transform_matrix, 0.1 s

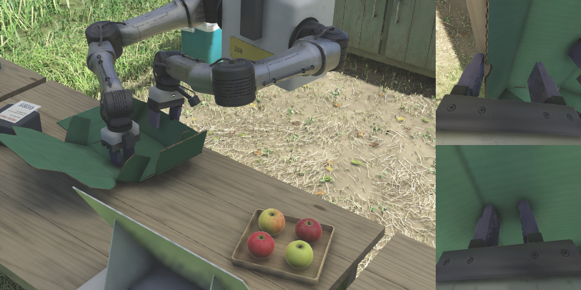R 553 -48 815, 0 0 -100, -100 -1 0, 31. L 387 -65 868, 16 0 -99, 99 0 16, 65. Base. Camera 1420 1267 1846, -58 -62 -54, -74 68 1
right matrix: 0.008 -1.000 -0.001 0.553 -1.000 -0.008 0.001 -0.048 -0.001 0.001 -1.000 0.815; gripper: 0.031
left matrix: 0.000 0.988 0.155 0.387 1.000 -0.001 0.003 -0.065 0.003 0.155 -0.988 0.868; gripper: 0.065
base: 0.000 0.000 0.000

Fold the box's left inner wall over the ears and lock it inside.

right matrix: 0.007 -1.000 -0.002 0.553 -1.000 -0.007 0.002 -0.048 -0.002 0.002 -1.000 0.808; gripper: 0.032
left matrix: 0.000 0.995 0.101 0.407 1.000 0.000 -0.001 -0.064 -0.001 0.101 -0.995 0.877; gripper: 0.058
